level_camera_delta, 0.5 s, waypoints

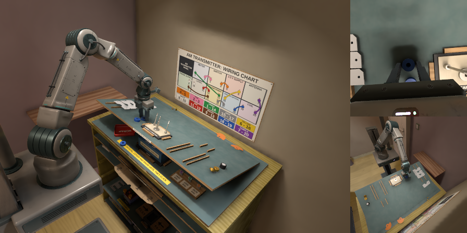R -124 728 1064, -1 100 1, 70 1 -71, 40. Base. Camera 1700, 4 56 83, 100 -7 0

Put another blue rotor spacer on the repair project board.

R502491502500500500489 B500500500
